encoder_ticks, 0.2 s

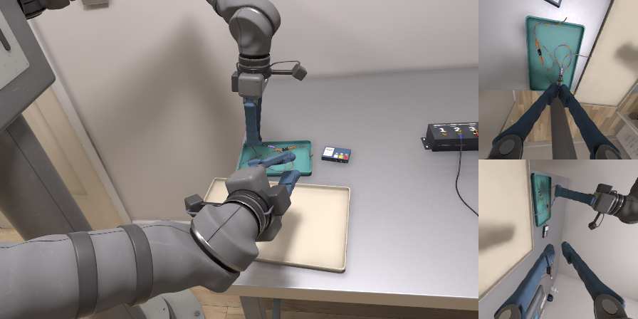R joints 85 46 -115 84 3 36 126, 633 -101 140, 31 90 -31, -21 38 90, 16. L joints 91 25 -108 83 -100 84 23, 552 85 73, -13 -13 -98, -10 -98 15, 3. Camera 663 -581 548, -18 77 -61, 98 10 -15
3012,2573,741,3008,2084,2460,3479,16,3085,2332,823,2989,910,3006,2312,3

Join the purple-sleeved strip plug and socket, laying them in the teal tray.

3012,2573,742,3008,2084,2460,3479,16,3063,2343,821,2971,872,2944,2318,0
